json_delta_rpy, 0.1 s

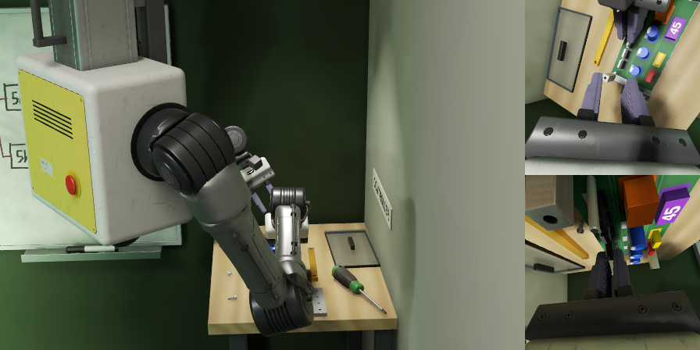R 482 94 58, 32 45 -83, -81 58 1, 7. L 506 185 128, 18 -59 -79, -82 35 -45, 27. Base. Camera -624 -1296 884, 56 75 -34, 80 -61 -2

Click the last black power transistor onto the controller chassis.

{"right": {"grip": 0.00}}
